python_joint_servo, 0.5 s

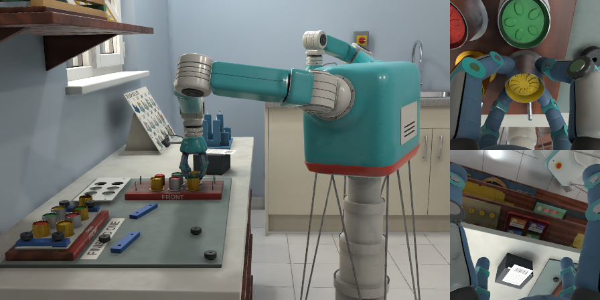R joints 81 81 -42 138 119 -101 -9, 281 -265 257, 0 0 -100, 0 100 0, 126, tips 0 -73 123, 72 0 123, 0 72 123, -72 0 123. L joints 92 59 -99 102 -83 66 42, 468 244 59, 0 0 -100, 96 -27 0, 32, tips 0 22 122, 23 0 122, 0 -22 122, -22 0 122. Torso joints 399. Base. Camera -459 1517 457, 53 -83 -20, -85 -53 -2
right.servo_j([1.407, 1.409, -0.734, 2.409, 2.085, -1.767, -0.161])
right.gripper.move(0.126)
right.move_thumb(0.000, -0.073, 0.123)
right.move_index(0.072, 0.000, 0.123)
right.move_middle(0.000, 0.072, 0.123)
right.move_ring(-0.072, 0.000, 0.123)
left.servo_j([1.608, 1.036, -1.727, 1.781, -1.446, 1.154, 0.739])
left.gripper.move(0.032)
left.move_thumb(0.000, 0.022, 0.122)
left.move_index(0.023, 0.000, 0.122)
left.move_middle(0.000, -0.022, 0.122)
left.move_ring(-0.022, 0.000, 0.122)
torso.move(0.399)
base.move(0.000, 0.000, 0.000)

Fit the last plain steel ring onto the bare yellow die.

left.servo_j([1.601, 1.033, -1.730, 1.782, -1.454, 1.147, 0.743])
left.gripper.move(0.037)
left.move_thumb(0.000, 0.026, 0.123)
left.move_index(0.026, 0.000, 0.123)
left.move_middle(0.000, -0.026, 0.123)
left.move_ring(-0.026, 0.000, 0.123)
